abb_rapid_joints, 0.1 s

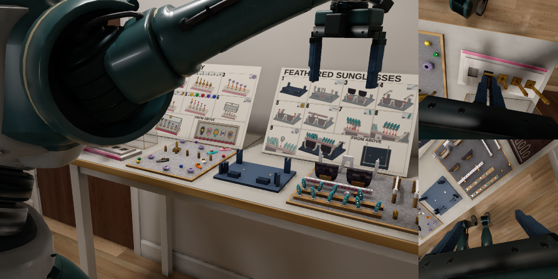R joints 125 44 -110 86 -66 97 -141, 489 -257 297, 0 0 -100, 0 -100 0, 110. L joints 83 94 -97 122 -97 78 47, 314 415 56, 0 0 -100, -31 95 0, 7. Torso joints 333. Base. Camera -120 -647 376, 58 76 -28, 79 -61 1
T_ROB_R: MoveAbsJ [125.1,43.8,-109.9,85.7,-65.8,97.3,-140.9], vmax, fine, tool0;
T_ROB_R: g_MoveTo 110.0;
T_ROB_L: MoveAbsJ [83.3,94.2,-96.6,122.4,-96.7,78.4,46.9], vmax, fine, tool0;
T_ROB_L: g_MoveTo 6.6;
Set_torso [333.0];
Set_base [0.0,0.0,0.0];

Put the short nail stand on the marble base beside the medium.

T_ROB_L: MoveAbsJ [82.7,93.7,-96.9,122.1,-97.1,77.6,47.9], vmax, fine, tool0;
T_ROB_L: g_MoveTo 0.0;
Set_base [0.0,0.1,0.0];
